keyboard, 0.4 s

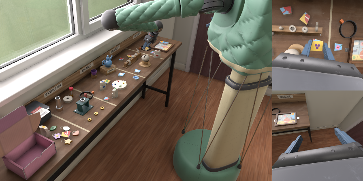R 666 694 2071, -59 59 55, 52 -25 82, 110. L 113 826 1799, -33 91 25, 63 1 78, 38. Base. Camera 927, 2 57 82, 100 -4 0

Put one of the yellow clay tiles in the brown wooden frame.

L> d65 f9 w73 i1 q1 x5
